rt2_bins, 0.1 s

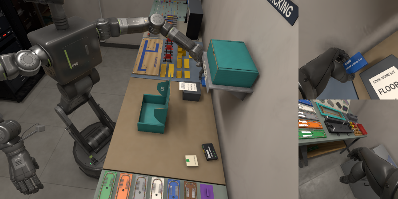R 336 -475 993, 0 0 -100, 92 -39 0, 76, tips 15 1 124, 21 92 126, 4 93 126, -13 93 122, -27 94 107. L 581 573 945, 0 0 -100, -88 -47 0, 49, tips 15 -15 124, 21 -79 126, 4 -79 125, -12 -77 121, -27 -76 109. Base. Camera 839 -429 1733, -41 56 -72, 79 61 2

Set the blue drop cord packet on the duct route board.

0 128 128 128 128 128 128 53 128 128 128 128 128 128 128 128 128 128 128 128 128 128 128 128 128 129 128 128 128 162 128 128 128 128 128 128 128 128 128 128 128 128 128 128 128 128 128 128
